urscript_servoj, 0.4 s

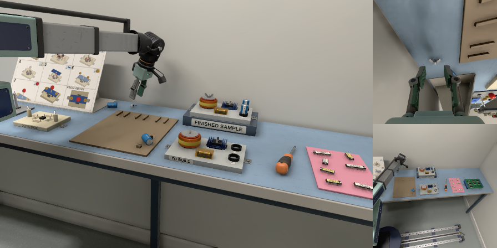R joints -68 85 147 147 20 -89 -102, 251 714 64, -34 7 -94, -19 -98 0, 42. Torso joints 700. Base. Camera 734 -294 388, -23 90 -38, 96 27 6
servoj([-1.1925, 1.4884, 0.147, 0.147, 0.3454, -1.5561, -1.7771])
rq_move(145)
set_torso([0.700])
set_base([0.000, 0.000, 0.0000])

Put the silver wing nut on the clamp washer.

servoj([-1.2118, 1.4328, 0.147, 0.147, 0.3490, -1.4900, -1.7568])
